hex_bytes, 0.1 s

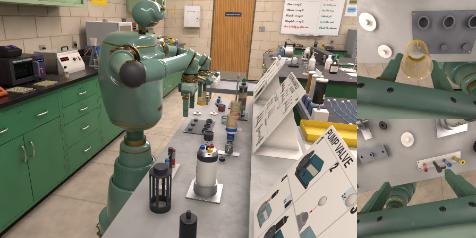R 55 368 1169, 0 100 0, -25 0 -97, 110. L 165 458 1797, -1 100 0, -48 0 -88, 56. Base. Camera 645, 1 33 94, 100 -3 0

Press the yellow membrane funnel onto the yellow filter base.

80080080080080080000086385E7E58017F57E9931800800800
